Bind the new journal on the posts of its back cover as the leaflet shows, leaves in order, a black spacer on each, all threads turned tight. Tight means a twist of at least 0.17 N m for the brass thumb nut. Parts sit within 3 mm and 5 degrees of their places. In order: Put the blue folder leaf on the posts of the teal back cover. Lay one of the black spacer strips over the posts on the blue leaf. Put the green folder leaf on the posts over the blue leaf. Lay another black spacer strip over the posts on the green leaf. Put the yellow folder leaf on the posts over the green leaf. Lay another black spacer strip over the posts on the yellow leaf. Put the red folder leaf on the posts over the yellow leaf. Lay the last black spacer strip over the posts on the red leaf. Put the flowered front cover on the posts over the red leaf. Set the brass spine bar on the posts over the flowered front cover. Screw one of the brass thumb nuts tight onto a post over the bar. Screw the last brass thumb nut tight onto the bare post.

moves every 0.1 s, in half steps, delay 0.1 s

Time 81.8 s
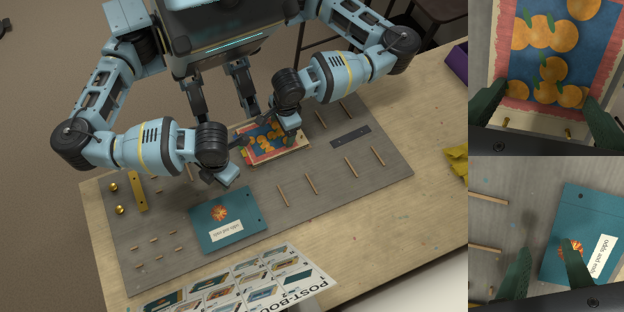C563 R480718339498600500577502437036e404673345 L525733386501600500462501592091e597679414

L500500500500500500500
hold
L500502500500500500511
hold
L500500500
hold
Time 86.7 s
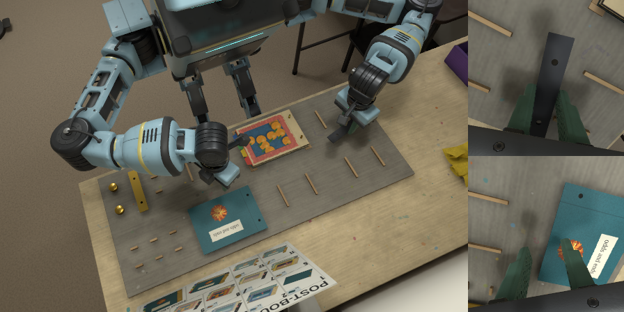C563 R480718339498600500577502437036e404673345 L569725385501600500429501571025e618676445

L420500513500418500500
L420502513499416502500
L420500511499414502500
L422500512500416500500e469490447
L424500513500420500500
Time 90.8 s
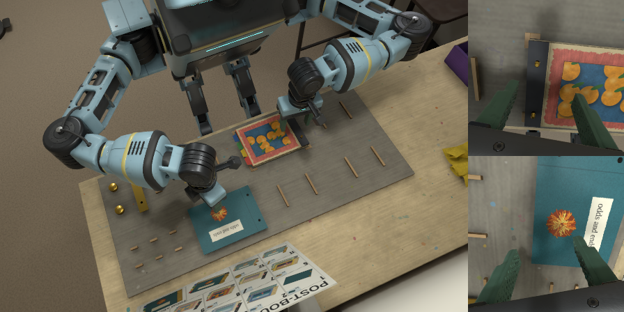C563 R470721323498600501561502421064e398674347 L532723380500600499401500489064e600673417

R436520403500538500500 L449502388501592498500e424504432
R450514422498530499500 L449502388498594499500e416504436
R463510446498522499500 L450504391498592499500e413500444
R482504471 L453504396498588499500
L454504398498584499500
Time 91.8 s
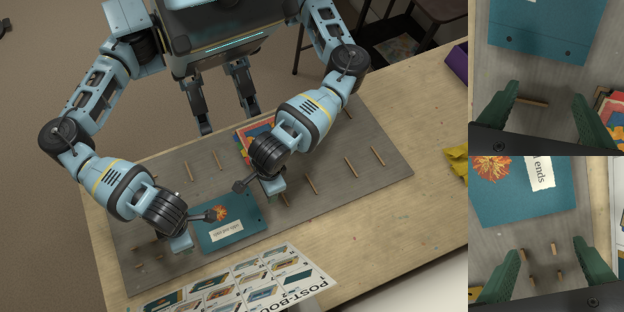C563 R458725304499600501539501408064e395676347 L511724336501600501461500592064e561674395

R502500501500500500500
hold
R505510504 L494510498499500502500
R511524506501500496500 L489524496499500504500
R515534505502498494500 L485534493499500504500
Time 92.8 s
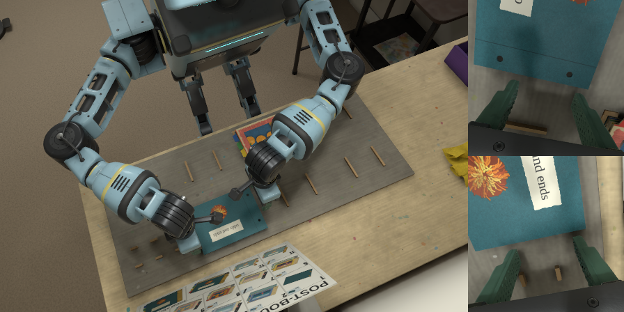C563 R462735306502600502540501408064e396681347 L507734334496600499461500592064e559680394

R504512501 L497512497
R506504502 L494504498
R508500503 L492500497
R509500503 L491500497
R507500504501500498500
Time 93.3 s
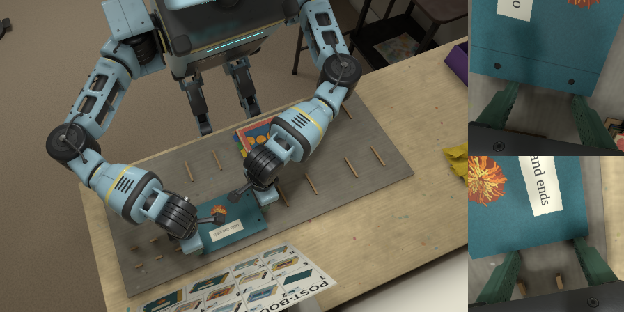C563 R463737306502600502540501408064e397681347 L506736334497600499461500592064e557681394

L492500497
hold
hold
hold
R511468506 L494468500
R515438513 L497440508
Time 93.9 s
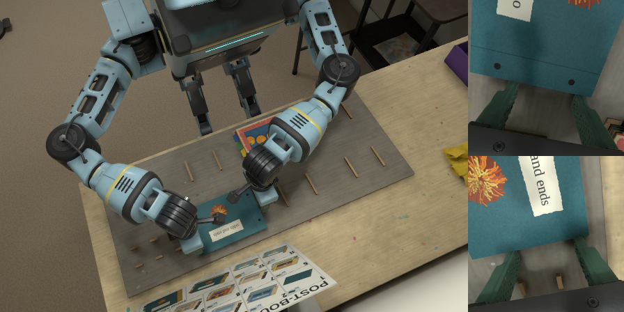C563 R463735306502600502540501408064e397681347 L506734334498600499461500592064e557679394

R527442539 L510442533
R541470566e503482499 L524468561
R549486580 L533486572
R550494584 L535494577
R549498586 L533498578
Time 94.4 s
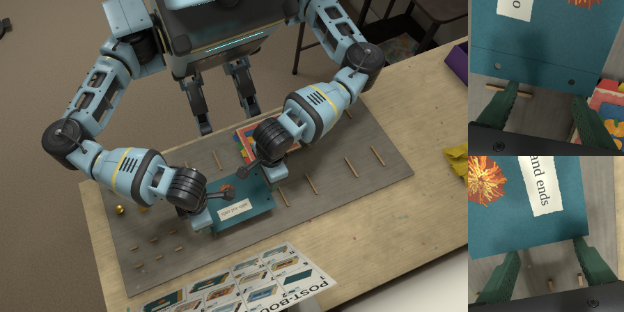C563 R471727322501600502540501408064e397677347 L515726349498600498461501592064e575676400

R549500586 L533498578
R550500584 L535498577
R550500584 L535500577
R550498584 L535500577
R549498586e539494490 L535498579
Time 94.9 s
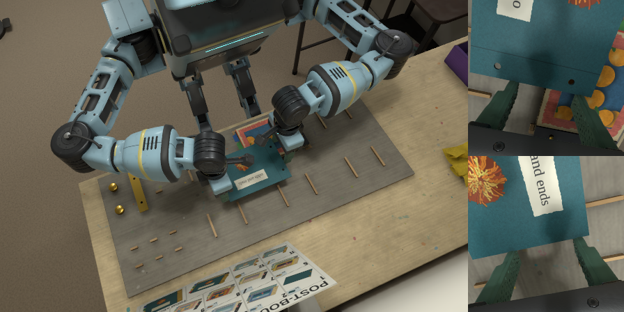C563 R482727343501600501540501408064e404677345 L526726371498600498461501592064e593677411

R549498586 L535498579
R550498584 L535498577e552496553
R550500584 L535498577
R547502581501500496500 L535500573
R537512561 L523512552
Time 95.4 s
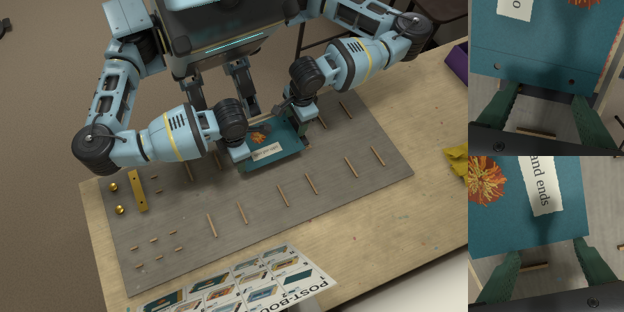C563 R493727365501600501540500408064e418676342 L537726392498600498461501592064e608677426

R523522537 L511524529
R513518517 L501518511
R509506510
hold
hold
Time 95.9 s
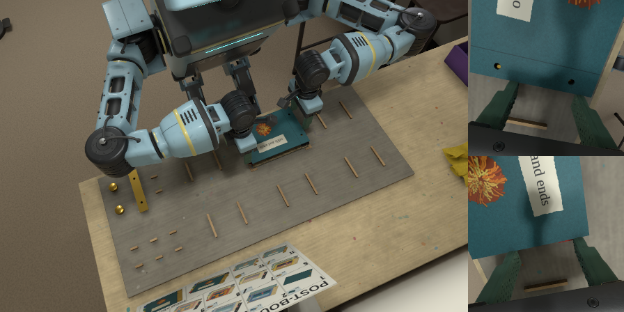C563 R495730369501600501540501408064e422678342 L540729396498600498461501592064e610679430

hold
R507500504501500496500
R509502505503500497500 L494500498501502503500
R509506505 L494504498
R509508503 L494506498
R508506503 L494504498
R507502504 L492502497
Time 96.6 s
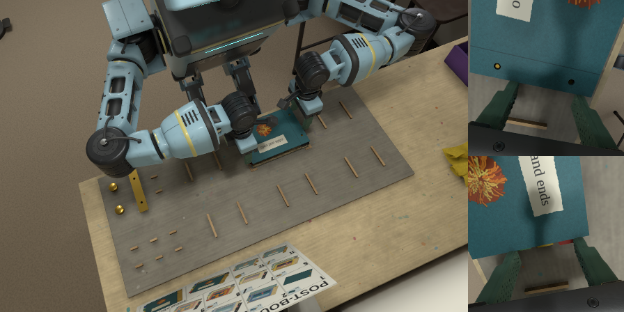C563 R496731369501600502540502408064e422679342 L540730396499600500461500592064e610679430

L492500497
hold
hold
R508504503 L493504496
R508510503 L493510496
R508510503 L495510496
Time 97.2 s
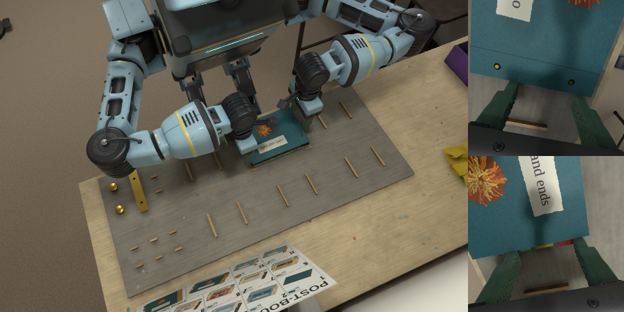C563 R496732369501600502540502408064e422680342 L540731396499600500461500592064e610680430

hold
L492502497
R507500504
hold
hold
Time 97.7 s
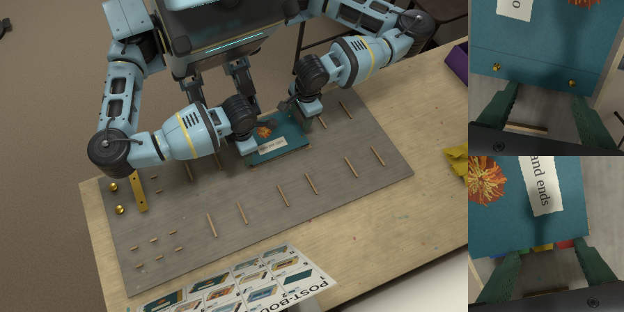C563 R496734369501600502540501408064e422681342 L540732396499600500461500592064e610681430

hold
R501498503 L498500499
R496498501 L503500503
R491498497 L509498505
R489498494 L511496506
R493498496 L508498503
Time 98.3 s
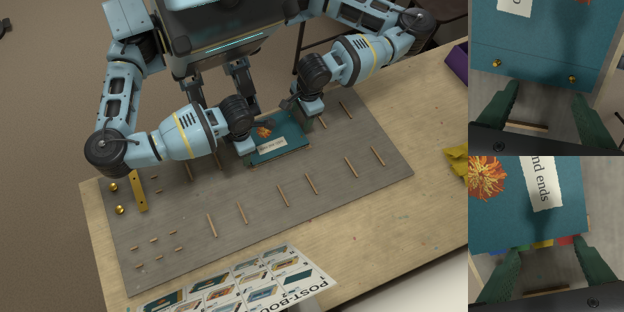C563 R494733369502600503540501408064e419681342 L541732397497600499462500592064e612681433

hold
hold
hold
R484470490 L502472501500498500500
R465446480500504500500 L509446497500496500500
R432454471500526500500e425468511 L539446490501484498500e516464528
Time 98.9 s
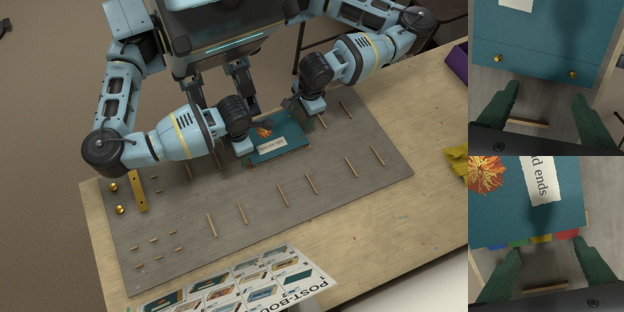C563 R492729367503600503539501408064e414678343 L542728397497600499461500592064e612678434

R405474464501552503500e394480521 L575462483503472499500
R389492461503568503500e377492535 L596474477503466499500
R381502460503574505500 L604482474501462498500
R379504459501578504500 L606484472501460496500
R379506459501578504500 L608486475501460496500
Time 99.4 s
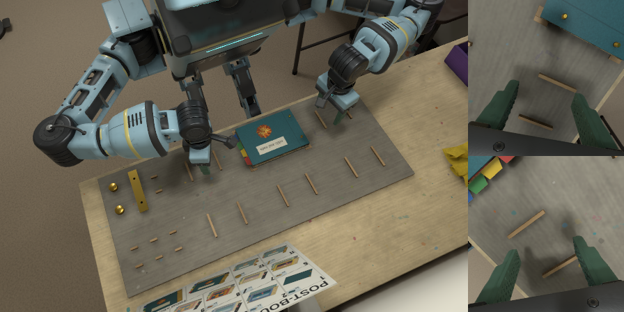C563 R464724357502600502485502401064e382675353 L565719392498600499436499577064e619674449

R379506459501578504500 L603486475501462496500
R379506459501578504500 L596486477501466496500
R381506458499576504500 L574490481501474498500
R385504459499574504500 L551494486499480497500e504492514
R407504469499560504500 L525496494
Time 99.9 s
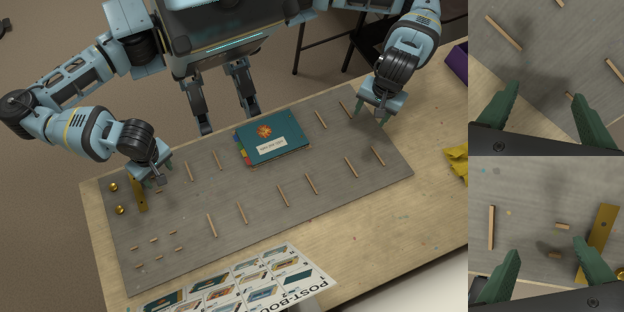C563 R431726345500600501422501437064e358676375 L589716386500600501416499554064e621673455

R436504478499540502500 L507498498
R468502489499520502500 L503502499500500500500
hold
L500500500
R501500498500500500500
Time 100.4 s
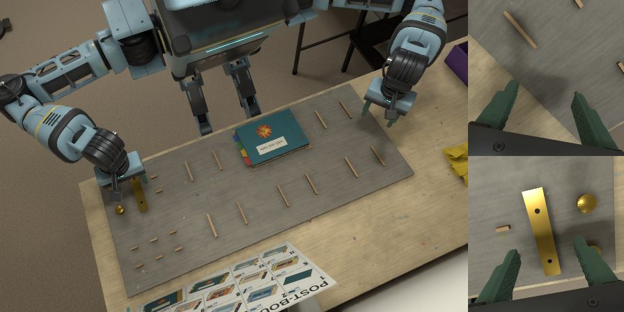C563 R420726341499600501409499460064e354676381 L591716385500600500414500552064e621673456

hold
R500500500
hold
R501506503500500500472
R501520504
R500530506
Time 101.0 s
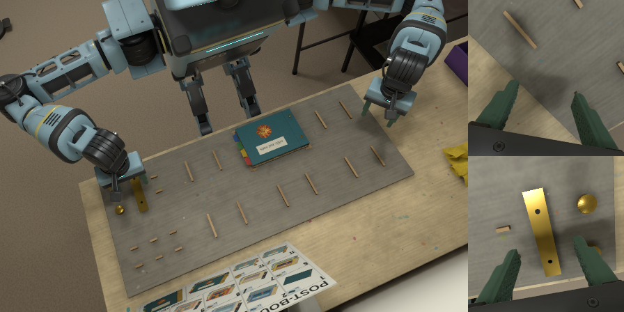C563 R420727341499600501408499460053e354677381 L591715385501600500414500552064e621673455

R500532506
R501530504500502500500
R501530503
R502522501
R500510500
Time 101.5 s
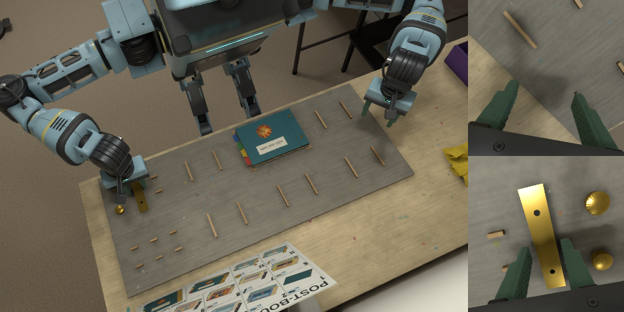C563 R420736343499600501408499461036e353678381 L591715385501600500414500552064e621673455

R500502500
hold
hold
R500500500500500500464
hold
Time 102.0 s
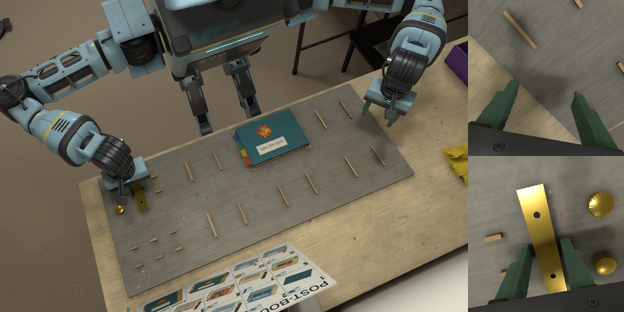C563 R420736343499600501408500461027e353678381 L591715385501600500414500552064e621673455

hold
hold
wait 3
R504468501
R513438506
R550446521e522490465
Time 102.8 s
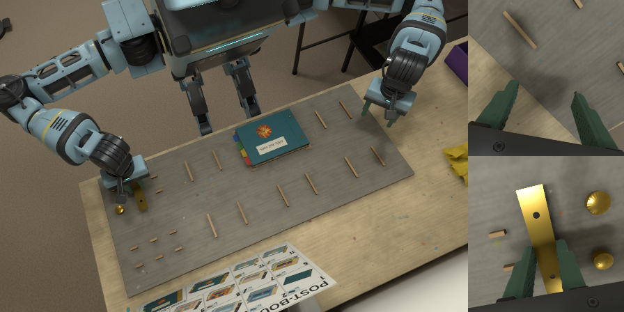C563 R421730343499600501408500461025e354677380 L591715385501600500414500552064e621673455

R589472536e547490436
R612488544
R617496548
R618500550
R616500550e607498420
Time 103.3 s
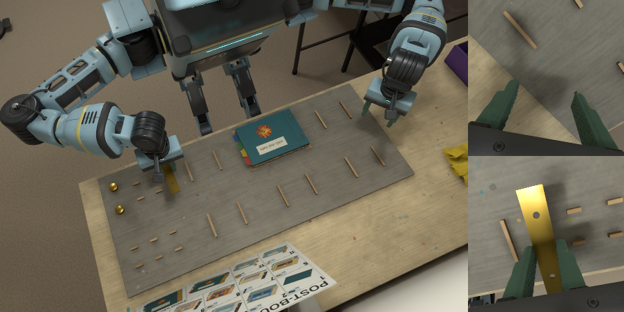C563 R449726355498600501408498461025e373676360 L591715385501600500414500552064e621673455

R616500550e619490428
R617500548
R619500548
R616500550
R616498550e639496475
